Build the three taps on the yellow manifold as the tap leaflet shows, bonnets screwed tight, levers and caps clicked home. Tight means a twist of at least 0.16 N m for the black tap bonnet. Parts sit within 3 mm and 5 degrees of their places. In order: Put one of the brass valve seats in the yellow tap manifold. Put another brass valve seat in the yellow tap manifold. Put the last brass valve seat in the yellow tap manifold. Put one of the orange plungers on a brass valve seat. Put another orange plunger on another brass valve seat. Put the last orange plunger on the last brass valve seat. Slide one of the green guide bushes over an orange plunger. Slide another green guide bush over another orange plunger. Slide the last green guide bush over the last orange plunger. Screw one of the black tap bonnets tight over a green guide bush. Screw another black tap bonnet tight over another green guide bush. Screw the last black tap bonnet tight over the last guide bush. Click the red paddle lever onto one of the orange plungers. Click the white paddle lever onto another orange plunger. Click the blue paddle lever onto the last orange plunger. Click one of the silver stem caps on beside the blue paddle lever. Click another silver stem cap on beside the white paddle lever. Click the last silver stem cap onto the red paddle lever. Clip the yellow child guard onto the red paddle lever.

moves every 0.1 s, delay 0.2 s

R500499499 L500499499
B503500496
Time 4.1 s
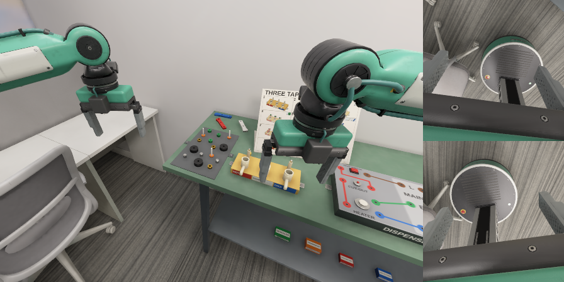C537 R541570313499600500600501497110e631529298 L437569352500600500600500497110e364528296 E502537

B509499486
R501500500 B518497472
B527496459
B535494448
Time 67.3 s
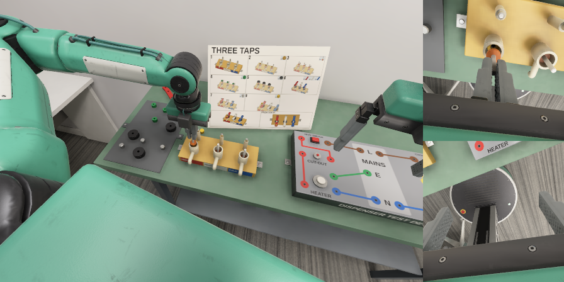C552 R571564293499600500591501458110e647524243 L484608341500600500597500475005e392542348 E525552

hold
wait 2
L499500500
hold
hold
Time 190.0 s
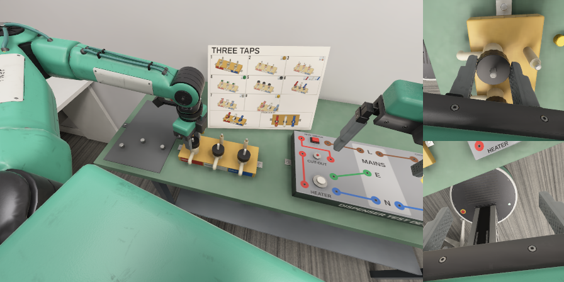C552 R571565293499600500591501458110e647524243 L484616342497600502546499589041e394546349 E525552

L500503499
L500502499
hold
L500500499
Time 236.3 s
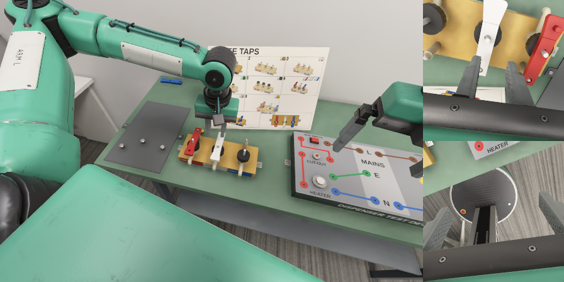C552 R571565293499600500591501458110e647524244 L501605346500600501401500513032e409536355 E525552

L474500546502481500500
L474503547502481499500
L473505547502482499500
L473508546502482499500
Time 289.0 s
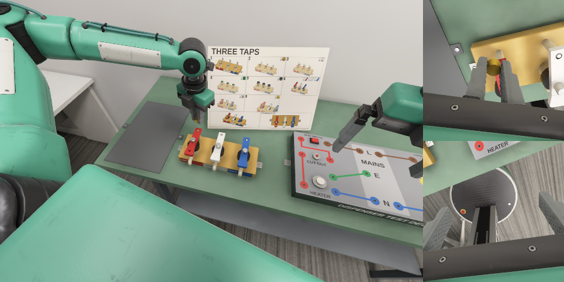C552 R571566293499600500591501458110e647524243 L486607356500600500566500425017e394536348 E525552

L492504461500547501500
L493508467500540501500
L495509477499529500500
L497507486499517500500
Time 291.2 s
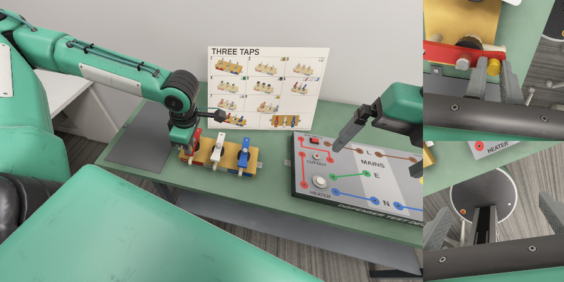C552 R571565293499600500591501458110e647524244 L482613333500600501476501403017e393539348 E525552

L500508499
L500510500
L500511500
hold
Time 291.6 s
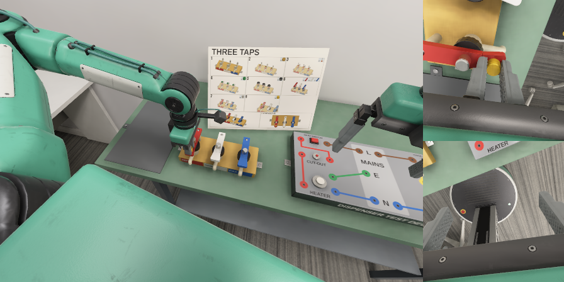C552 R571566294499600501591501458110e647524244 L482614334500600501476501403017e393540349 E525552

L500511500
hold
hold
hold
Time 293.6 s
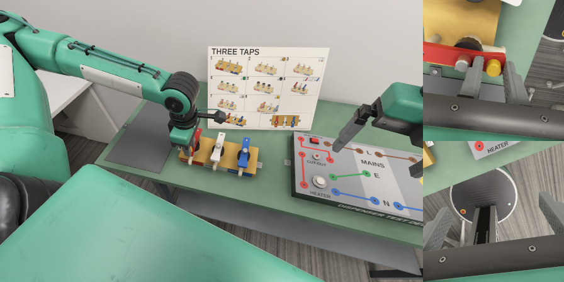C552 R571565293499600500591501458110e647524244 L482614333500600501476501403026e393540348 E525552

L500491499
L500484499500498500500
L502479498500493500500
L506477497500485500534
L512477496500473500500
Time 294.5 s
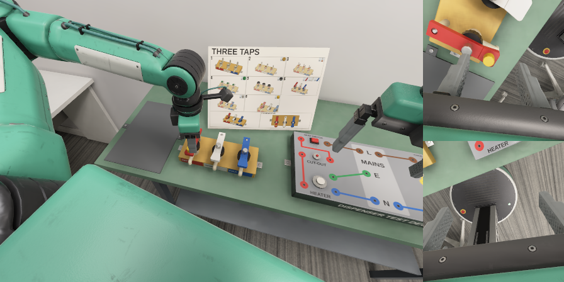C552 R571565293499600500591501458110e647524244 L488600332500600500523500403060e400530349 E525552

L523481493500449500500e526480505
L520484493500454500500e524481503
L516489495500463500500e519484501
L510492497501475499500
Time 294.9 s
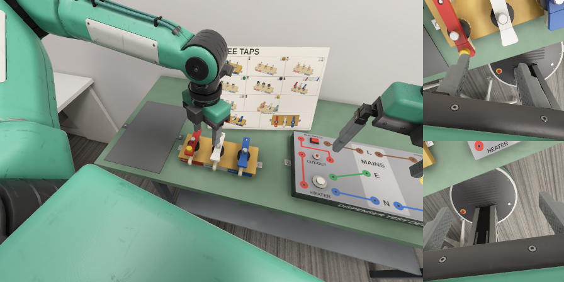C552 R571565293499600500591501458110e647524244 L498591329500600500583500445060e411520351 E525552

L505496497500485499500
L502498498
L500499499500498500500
hold
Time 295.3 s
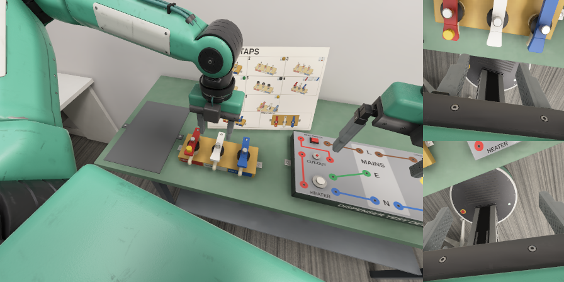C552 R571565293499600500591501458110e647524244 L502589328500600500597500475060e414517351 E525552

hold
hold
hold
hold
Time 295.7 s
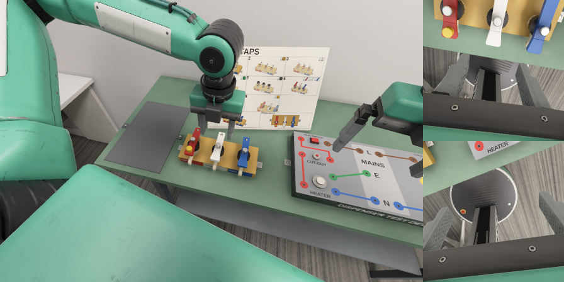C552 R571565293499600500591501458110e647524244 L502588328500600500597500476060e414517351 E525552

hold
hold
hold
hold
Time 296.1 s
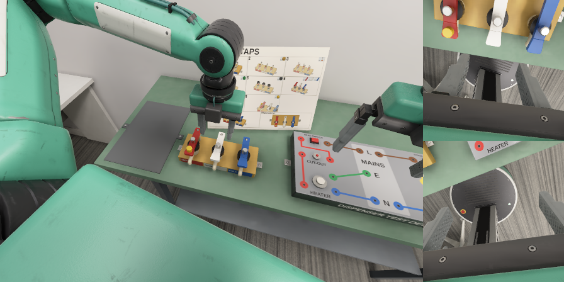C552 R571565293499600500591501458110e647524243 L502588328500600500597500476060e414517351 E525552

hold
hold
hold
hold
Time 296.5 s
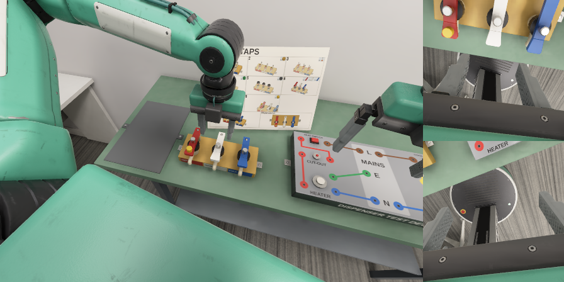C552 R571565293499600500591501458110e647524244 L502588328500600500597500476060e414517351 E525552

done
